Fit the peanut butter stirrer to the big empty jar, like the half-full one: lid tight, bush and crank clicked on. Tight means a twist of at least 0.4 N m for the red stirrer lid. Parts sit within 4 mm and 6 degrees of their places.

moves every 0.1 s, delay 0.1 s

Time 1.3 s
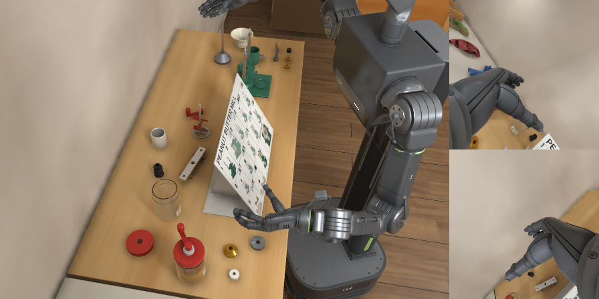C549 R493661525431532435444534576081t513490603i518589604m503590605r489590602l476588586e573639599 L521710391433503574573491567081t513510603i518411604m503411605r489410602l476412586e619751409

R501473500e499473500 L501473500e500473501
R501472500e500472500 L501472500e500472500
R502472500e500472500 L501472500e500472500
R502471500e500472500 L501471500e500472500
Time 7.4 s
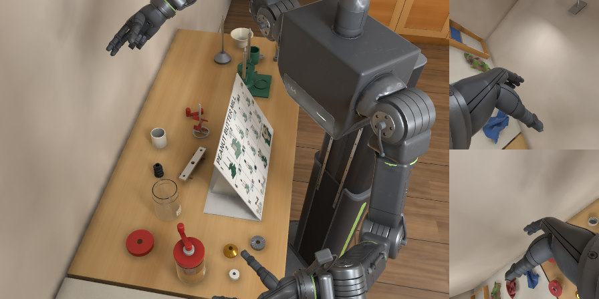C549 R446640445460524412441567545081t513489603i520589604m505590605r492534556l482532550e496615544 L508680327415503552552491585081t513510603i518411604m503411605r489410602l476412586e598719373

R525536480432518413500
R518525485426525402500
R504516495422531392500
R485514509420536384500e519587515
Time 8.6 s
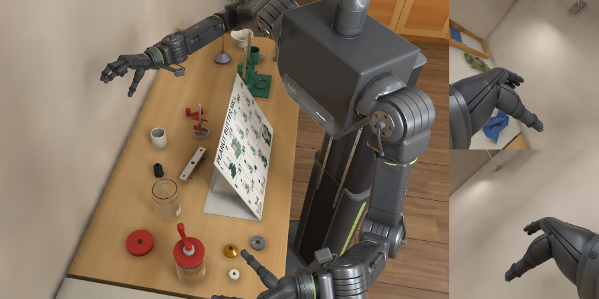C549 R432689468444561443441423476081t513489603i520589604m505590605r492534556l482532550e520683554 L508680328415503552552491585081t513510603i518411604m503411605r489410602l476412586e598719373

R531590541464536441500
R530568528474528456500
R523544517484518471500
R514523509492510484500
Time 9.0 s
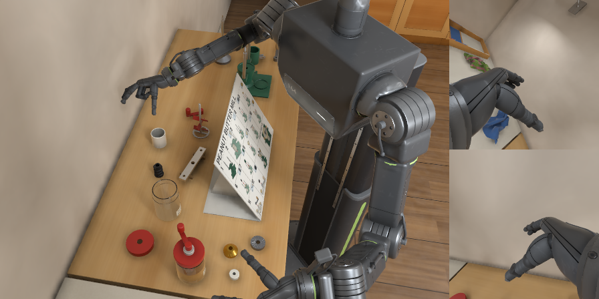C549 R440720482465565432407485533081t513489603i520589604m505590605r492534556l482532550e536692551 L508680328415503552552491585081t513510603i518411604m503411605r489410602l476412586e598719373

hold
hold
hold
hold
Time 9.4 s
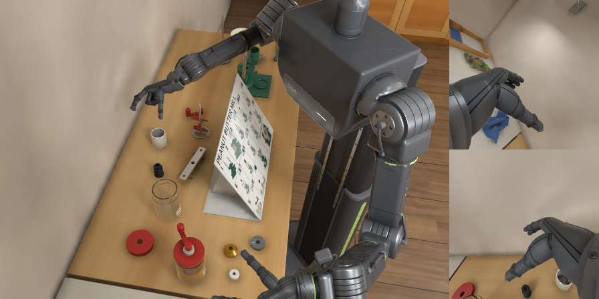C549 R443726485468564430409500542081t513489603i520589604m505590605r492534556l482532550e539693550 L508680328415503552552491585081t513510603i518411604m503411605r489410602l476412586e598719373

hold
hold
R502498500
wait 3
R498494495502498500500t500503501i500495501m500497500
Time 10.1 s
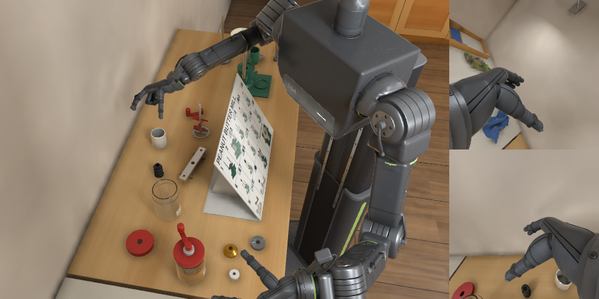C549 R443726484468565430409500541081t513489603i520589604m505590605r492534556l482532550e539693550 L508680328415503552552491585081t513510603i518411604m503411605r489410602l476412586e598719373

R493487489504495500500t500508501i500489501m500492500e477488507
R485476479507491500500t500512501i500486501m500488500e456478510
R478466471510487500500t500512500i500488500m500488500
R472459463513484500500t500511500i500489500m500488500
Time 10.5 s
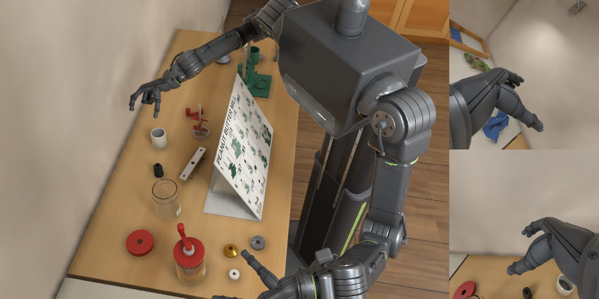C549 R440722480472568432407498536066t513500605i520576606m505580605r492534556l482532550e533690552 L508680328415503552552491585081t513510603i518411604m503411605r489410602l476412586e598719373

R470454460515482500500t500512500i500489500m500488500
R473453462516481500500t500514500i500490500m500488500
R479455470516481499500t500507500i500495500m500495500
R494462486514480499500t500503500i500497500m500495500e460435498
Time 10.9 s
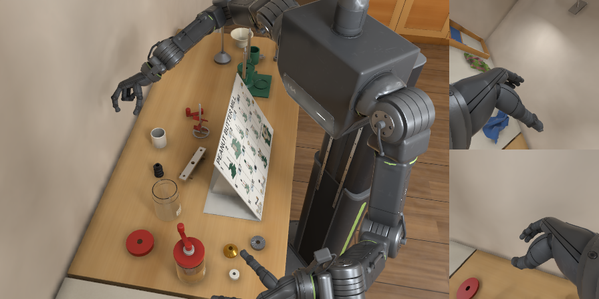C549 R431708468485578439401494516037t513514605i520563606m505565605r492534556l482532550e508676553 L507680328415503552552491585081t513510603i518411604m503411605r489410602l476412586e598719373

R510470501512479499500t500499500m500499500e490459506
R527478515510478498500t500509499i500494499m500495499r500500499l500500499
R538484525508477498500t500502500i500499500m500498500
R544487533508477498500t500507499i500497499m500496499
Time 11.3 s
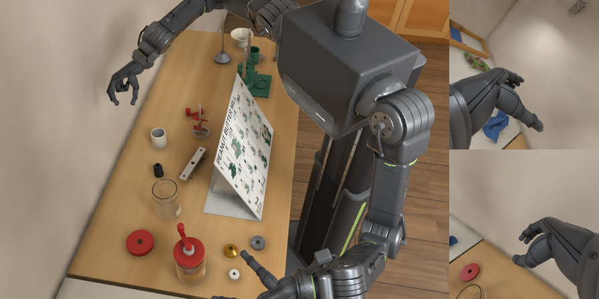C549 R434699468499586449400495493028t513519604i520558605m505561605r492534555l482532550e501661554 L508680328415503552552491585081t513510603i518411604m503411605r489410602l476412586e598720373

R546489537507476498500t500498500i500502500m500500501l501500500
R547490537508476498500m500501500
R547492536508476498500
R544498536508476499500e540515505
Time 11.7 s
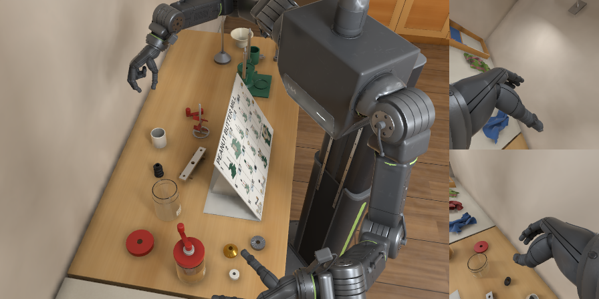C549 R449696480513590458405499468029t513519604i520560605m505560605r492534555l482533550e516673557 L508680328415503552552491585081t513510603i518411604m503411605r489410602l476412586e598720373

R539507536507477502500e540514502
R530522538506478506500e543516500
R522535539504480509500e544519496
R516546540503480512500e544520493
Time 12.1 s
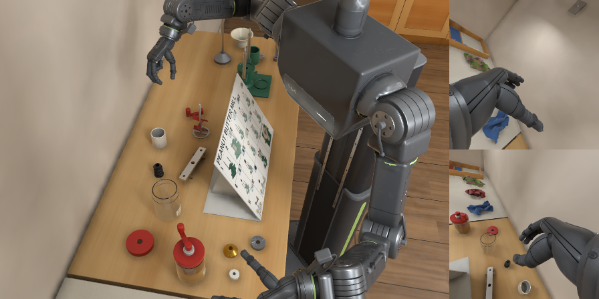C549 R461699491519593469416499445030t513518604i520560605m505561605r492534555l482533550e529678558 L508680328415503552552491585081t513510603i518411604m503411605r489410602l476412586e598719373

R513551540503481514500
R513553539504481514500
R515553539505481514500
R519552537506480512500
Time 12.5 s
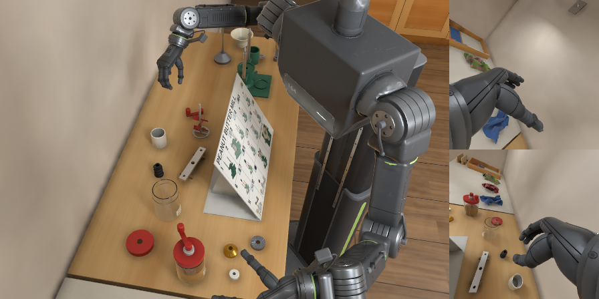C549 R464715504511596475431489429030t513518604i520560605m505561605r492534555l482533550e543684556 L508680328415503552552491585081t513510603i518411604m503411605r489410602l476412586e598719373

R523551536508479510500
R528550534510479508500
R530548533512479506500
R531546532512480505500
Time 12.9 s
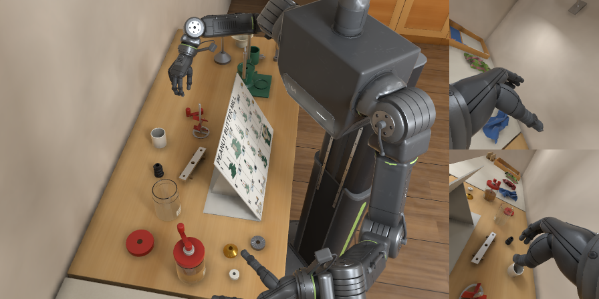C549 R471732516504599485450489414030t513518604i520560605m505561605r492534555l482533550e551688553 L508680328415503552552491585081t513510603i518411604m503411605r489410602l476412586e598719373

R529543530511481505500
R524535524509484504500
R518526518507488503500
R511515510
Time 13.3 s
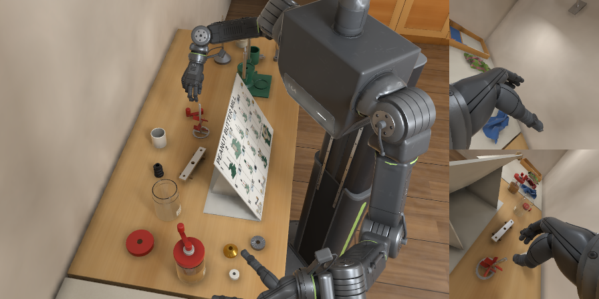C549 R480745526500600496469497405030t513518604i520560605m505561605r492534555l482533550e556688552 L508680328415503552552491585081t513510603i518411604m503411605r489410602l476412586e598719373

hold
R502502501501499500500
hold
hold
hold
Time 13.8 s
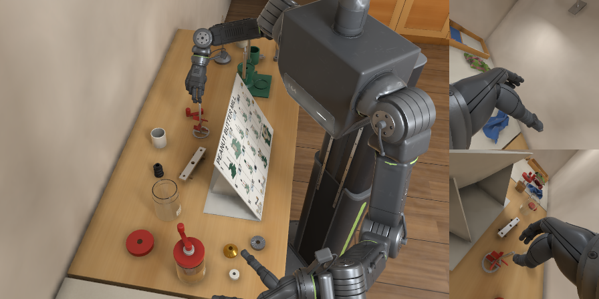C549 R482748528500600499473499404030t513518604i520560605m505561605r492534555l482533550e557688552 L508680328415503552552491585081t513510603i518411604m503411605r489410602l476412586e598719373

R500505500t500502500i500498500m500498500
R500511500t500505500i500496500m500496500
R499520501501500500500i500496500m500496500
R499525501t500501500i501500500m500500501
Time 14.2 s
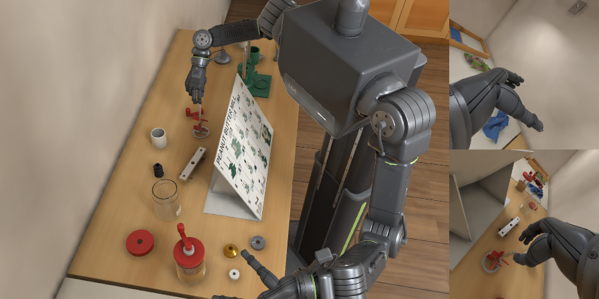C549 R481750528500600499473499404024t513521604i520557605m505558605r492534555l482533550e556688552 L508680328415503552552491585081t513510603i518411604m503411605r489410602l476412586e598719373

R499527501t500505499i500498499m500498499r500500499l500500499
R500524501t500501500i500498500m500498500r500500501l500500501
R501519500t500502500i500499500r500501500l500500501
R501513500t500505499i500498500m500497499r500501498l500501499
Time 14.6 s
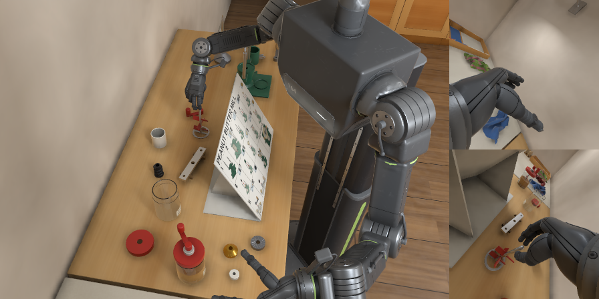C549 R481759528500600500473500404019t513524604i520555605m505556605r492534555l482532550e554691550 L508680328415503552552491585081t513510603i518411604m503411605r489410602l476412586e598719373

R501507500t499500500i500501500m500499500r499500500l500501500
R501503500t500504499i500498499m500498499r500500499l500500499
Rt500497501i500500501m500501501r500500501l500500501
Rt500499501i500499501m500499501
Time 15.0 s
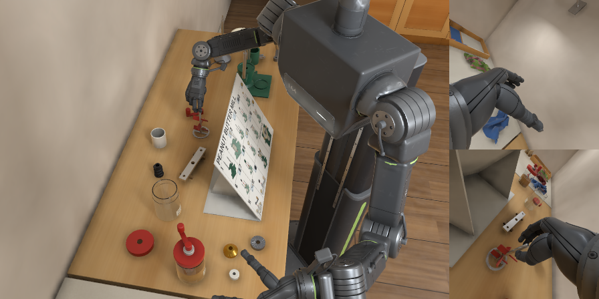C549 R481761528500600500473500404015t513527603i520554604m505554604r491534554l482533549e554693549 L508680328415503552552491585081t513510603i518411604m503411605r489410602l476412586e598719373

Rt500502501i500497501m500497501
Rt500504500i500494500m500495500
Rt500505500i500494500m500494500
Rt500505500i500493500m500495500
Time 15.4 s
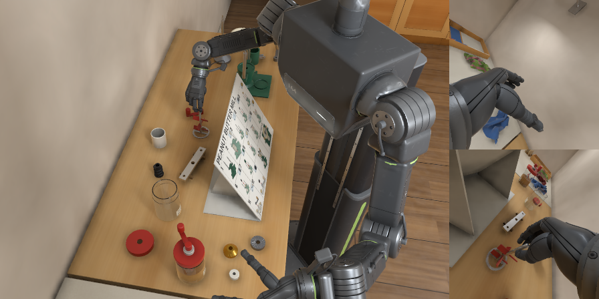C549 R481761528500600500473500404010t513528604i520550606m505551605r492534555l482533550e554693549 L508680328415503552552491585081t513510603i518411604m503411605r489410602l476412586e598719373

Rt500504500i500494500m500495500
Rt500505500i500494500m500494500
Rt500502499i499497499m500498499
Rt501507497i499497498m500497497r500500499l500500499
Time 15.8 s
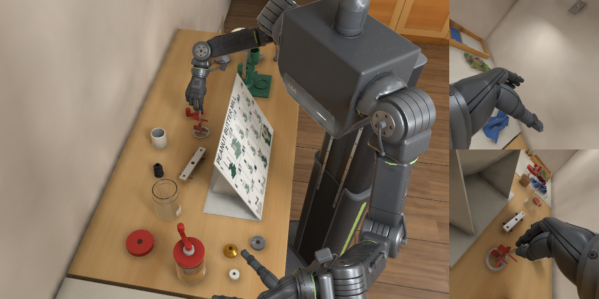C549 R481761528500600500473500404001t513531605i520544606m505546606r492534555l482533550e554693549 L508680328415503552552491585081t513510603i518411604m503411605r489410602l476412586e598719373

Rt501509496i499498498r500500497l501500498
Rt501507498i500502500m500498499
Rt500506498l501500498
Ri501503500r500500498l500500498
Ri501502500r500500498l500500498
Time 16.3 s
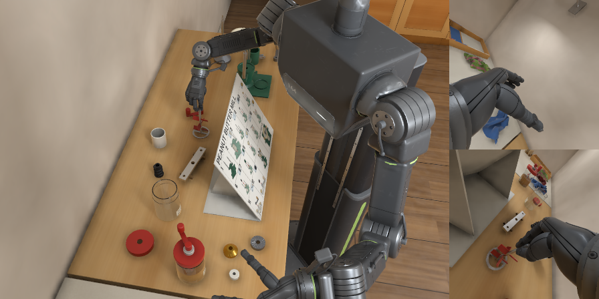C549 R481761528500600500473500404000t513532604i519541605m506547605r492534552l482533548e554693549 L508680328415503552552491585081t513510603i518411604m503411605r489410602l476412586e598719373

hold
hold
R501496500
R501492500499500500500i500502500m499496498r500501499l500501499
R500486498
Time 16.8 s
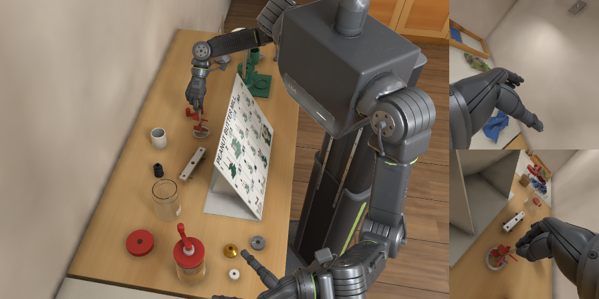C549 R481761528500600500473500404000t513532604i520541605m505547606r492534551l482533546e554693549 L508680328415503552552491585081t513510603i518411604m503411605r489410602l476412586e598719373

R499481496498499499500e499491507
R497475490498499499500
R495471483497498498500t500507498i500501500m500495498
R492468474497498498500
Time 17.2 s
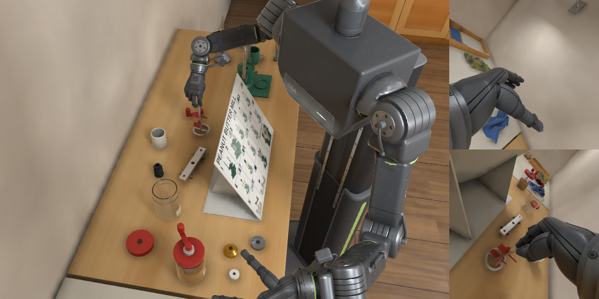C549 R480755527501600499474499404000t513532604i519541605m505546605r492535550l482534545e554690551 L508680328415503552552491585081t513510603i518411604m503411605r489410602l476412586e598719373

R489466466496498498500t501508498i500500499m500494498r500501499l500500499
R486466457496498498500
R484468449495498498500t500509497r500501498
R483470442495497498500i501502500m500494497
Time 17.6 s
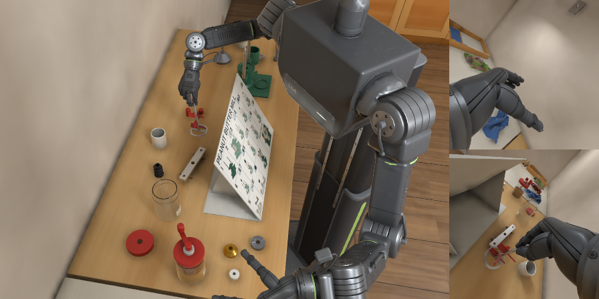C549 R477744515503600495476496403000t513532604i519540605m505546606r492536549l482534544e550689552 L508680328415503552552491585081t513510603i518411604m503411605r489410602l476412586e598719373

R481470438495497498500
R481470436496497499500
R482471435496496499500
R483472435496496499500
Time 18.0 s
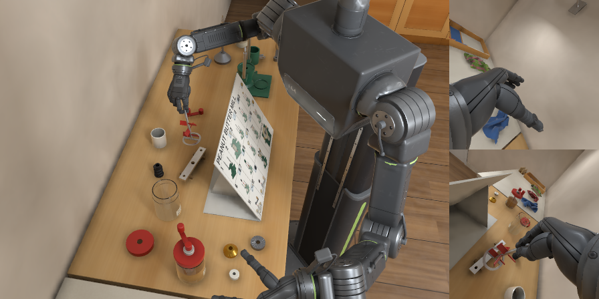C549 R470735496506599491479492403000t513533604i519540605m505546606r492536548l482534544e539690552 L508680328415503552552491585081t513510603i518411604m503411605r489410602l476412586e598719373

R484473434497496499500
R484475434498496500500
R485478433499496501500
R486484432499496502500
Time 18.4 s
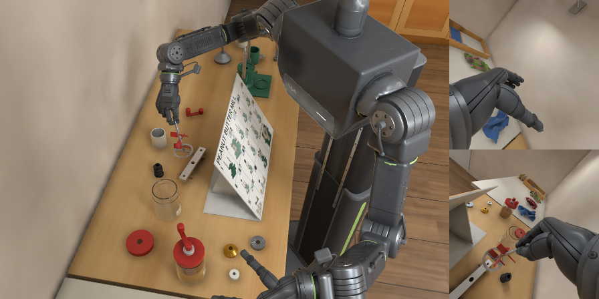C549 R465727474507599489484490402000t513533604i519540605m505546606r492536548l482534544e522690550 L508680328415503552552491585081t513510603i518411604m503411605r489410602l476412586e598719373

R487490432500496503500
R489495436501497504500
R490499441502497505500
R492502450502498505500
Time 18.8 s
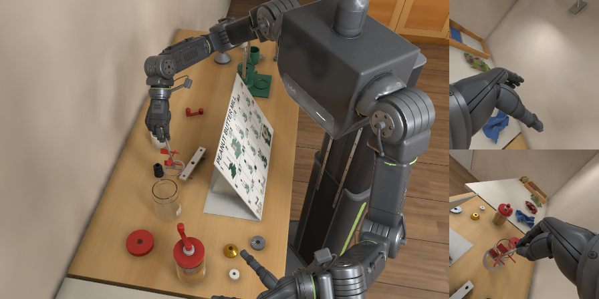C549 R461724453505599491488492401000t513533604i519540605m505546606r492536548l482534544e505693540 L508680328415503552552491585081t513510603i518411604m503411605r489410602l476412586e598719373

R494504458502499505500
R496505468501499504500
R498505477501500503500e490507481
R499503487
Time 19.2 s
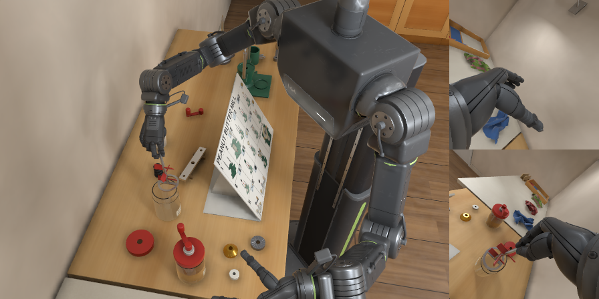C549 R458726441501600494490494401000t513533604i519540605m505546606r492536548l482534544e498698528 L508680327415503552552491585081t513510603i518411604m503411605r489410602l476412586e598719373

R500501494500500502500
hold
Rt499508497m500493496l500501499
hold
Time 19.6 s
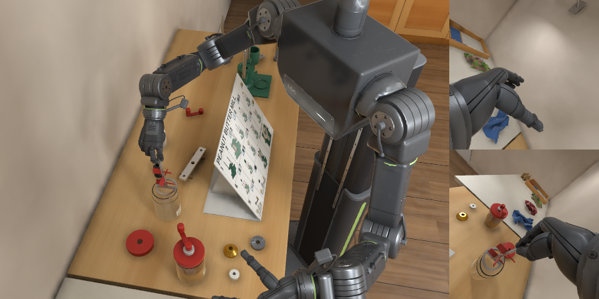C549 R458727438499600494490494401000t513533604i519540605m505546606r492536548l482534544e496699525 L508680328415503552552491585081t513510603i518411604m503411605r489410602l476412586e598719373

hold
hold
hold
R501500501
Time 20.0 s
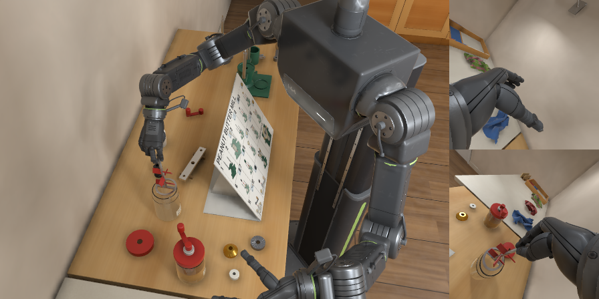C549 R458727438499600494490494401000t513533604i519540605m505546606r492536548l481535543e496699525 L508680327415503552552491585081t513510603i518411604m503411605r489410602l476412586e598719373

hold
hold
hold
R500500501
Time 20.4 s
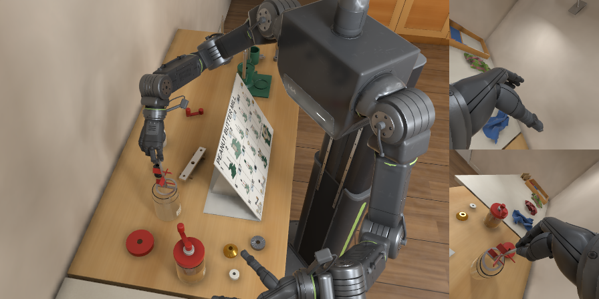C549 R458727438499600494490494401000t513533604i519540605m505546606r492536548l481535543e496699525 L508680328415503552552491585081t513510603i518411604m503411605r489410602l476412586e598719373

R499502502
R497505503
R496509503
R497516503500500500500
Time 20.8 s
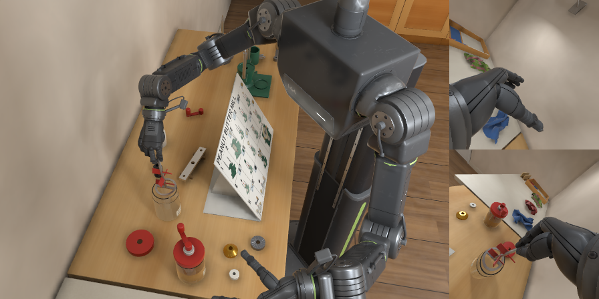C549 R457728438499600494490494401000t513533604i520540605m505546606r492536548l481535543e497699526 L508680327415503552552491585081t513510603i518411604m503411605r489410602l476412586e598719373

R499525502
R502536501
R505546499
R507553499
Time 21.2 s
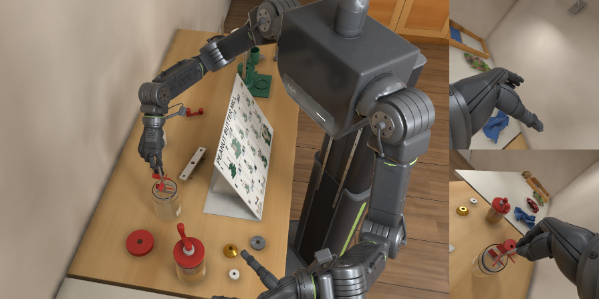C549 R456737439499600494490494401000t513533604i520540605m505546606r492536548l481535543e498701525 L508680328415503552552491585081t513510603i518411604m503411605r489410602l476412586e598719373

R507555499
R506551499
R505543499
R504530500
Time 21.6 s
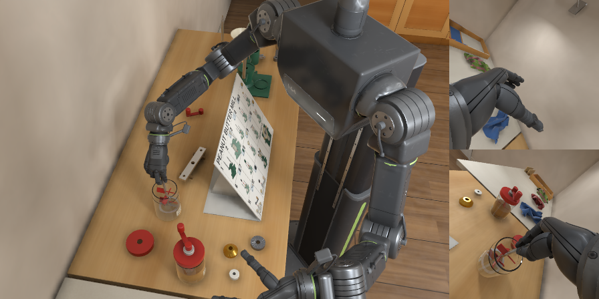C549 R458752438500600494490494401000t513533604i520541605m505546606r492536548l481535543e503705523 L508680328415503552552491585081t513510603i518411604m503411605r489410602l476412586e598719373

R503518501t499506498m499495497
R502508501t500502499m500498499
Rt500499500m500501500
Rt500499500
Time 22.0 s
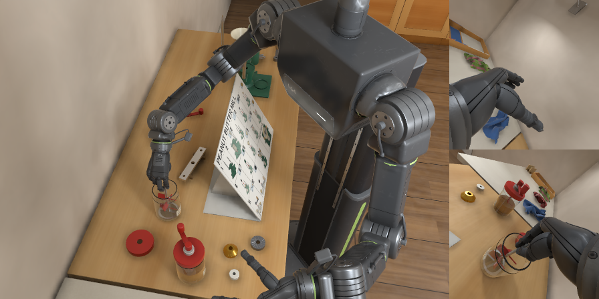C549 R458760438499600494490494401000t513532604i520541605m505547605r492536548l481535543e505707521 L508680327415503552552491585081t513510603i518411604m503411605r489410602l476412586e598719373

Rt500498500i500502501m500502500
Rt500497500i500504501m500502500
R500500500t500494500i500508500m500506500r500499501l500499501
Rt500492500i500513498m500509499r500498503
Rt500495500i500515499m500506499r500499502l500499502
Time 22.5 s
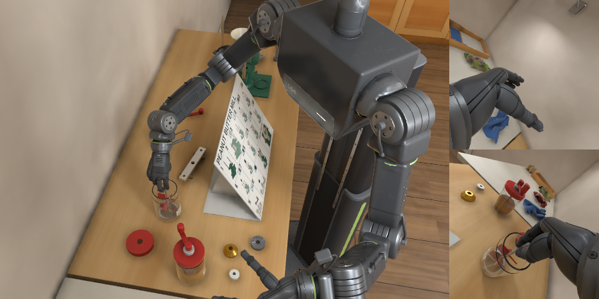C549 R458761438499600494490494401006t512529604i520544606m505550606r492536548l481535543e505707521 L508680327415503552552491585081t513510603i518411604m503411605r489410602l476412586e598719373

Ri500508500m500502500r500499506l501498503
Ri500502501l501499505
hold
Rr500500502
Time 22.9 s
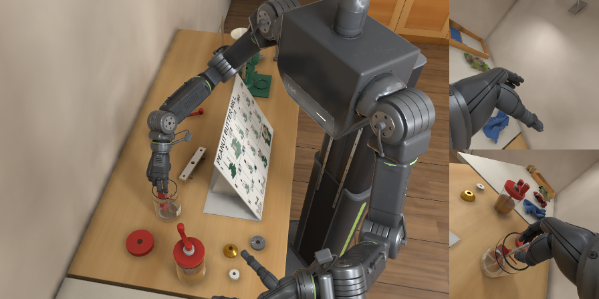C549 R458761438499600494490494401020t513524604i520556605m505556605r492534554l482533547e505707521 L508680327415503552552491585081t513510603i518411604m503411605r489410602l476412586e598719373

Rl500500501
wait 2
R501493501501502500500
R501485500502504500500
R503471497504507500500
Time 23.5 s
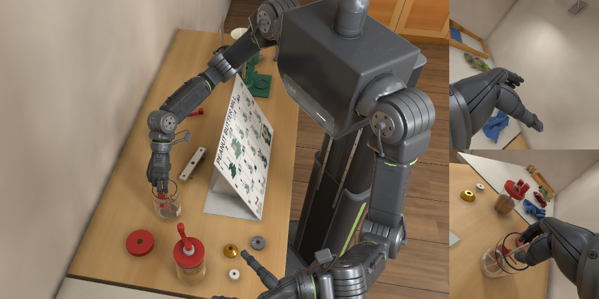C549 R458760438499600494490494401020t513523604i520556605m505556605r492534555l482533550e505707521 L508680327415503552552491585081t513510603i518411604m503411605r489410602l476412586e598719373

R506460493505509499500t500496500i500503500m500503500
R512451485507511499500t500491500i500509500m500509500
R518448477508513499500t500486500i500514500m500514500
R523446469508514499500t500483500i500516500m500516500e481499476
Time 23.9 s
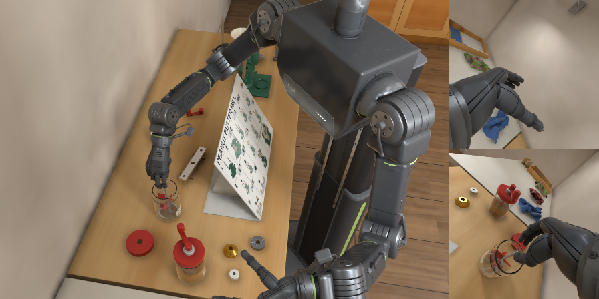C549 R460750436500600499481499402027t512520604i520559605m505559605r492534555l482533550e503706521 L508680328415503552552491585081t513510603i518411604m503411605r489410602l476412586e598719373

R525446465508515499500t500482500i500517500m500517500e470492472
R522450465507515499500t500482500i500517500m500517500e461484470
R517455466505516500500t500486499i500510500m500514500e451471472
R505464470502518502500i500507499e451464476
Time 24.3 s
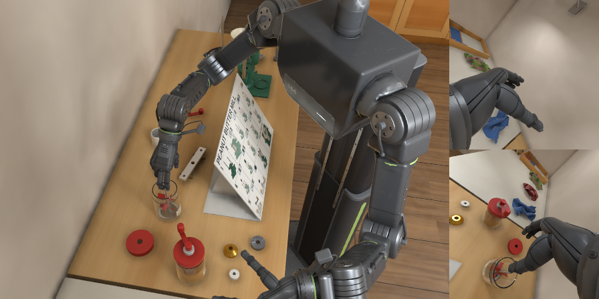C549 R467733426501600508466508406071t512498605i520582606m505581606r492534555l482533550e495705513 L508680327415503552552491585081t513510603i518411604m503411605r489410602l476412586e598719373

R494473474500520504500e455461479
R484481478498521505500e464464480
R478487480498522505500e470468480
R474496484499521502500e476473480
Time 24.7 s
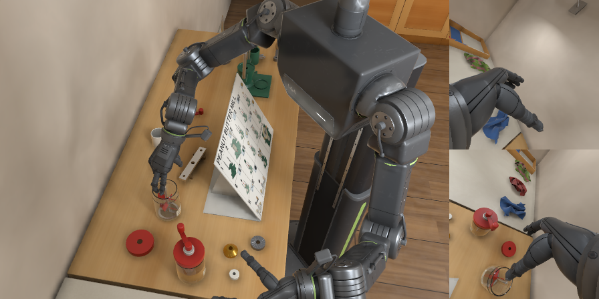C549 R467723417499599510447508416081t512490603i520588605m505589606r492534555l482533550e481693506 L508680327415503552552491585081t513510603i518411604m503411605r489410602l476412586e598719373

R473506489502519498500e481478480
R471519495505516492500e485481482
R470530500508515488500e487482482
R469537504510514485500e488482480
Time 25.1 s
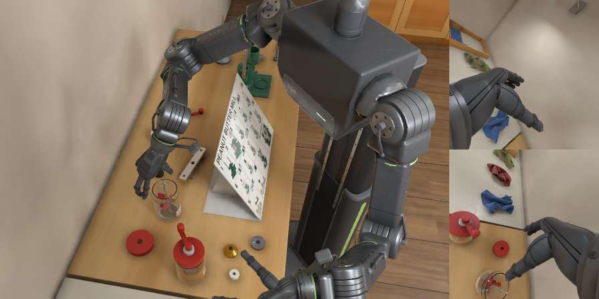C549 R458724412503599512430510430081t512490603i520588605m505589606r492534555l482533550e474686499 L508680327415503552552491585081t513510603i518411604m503411605r489410602l476412586e598719373

R470540505510513485500e489483477
R473544504507513489500e493490477
R476548501503514495500e500502478
R482553497498515503500e507515481
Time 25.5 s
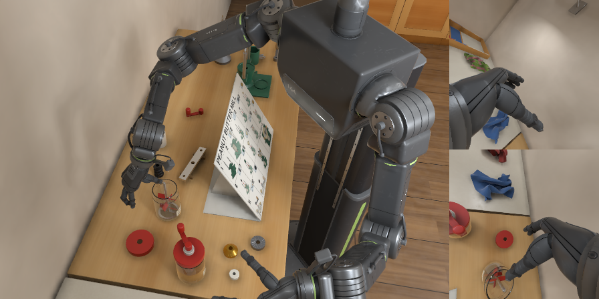C549 R449737413521595521423530443081t512490603i520588605m505589606r492534555l482533550e470680492 L508680327415503552552491585081t513510603i518411604m503411605r489410602l476412586e598719373

R487558493495516509500e515527483
R490562491492516514500e521535483
R492564489491516516500
R493563489491516516500
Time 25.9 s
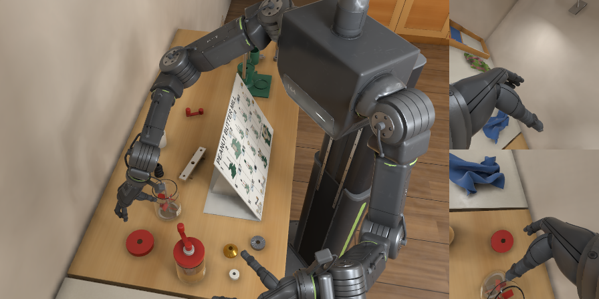C549 R443755411520597514413524457081t512490603i520588605m505589606r492534555l482533550e474687486 L508680327415503552552491585081t513510603i518411604m503411605r489410602l476412586e598719373

R494559489491515515500
R496549492493512513500
R498536494494509510500
R500521497496505507500
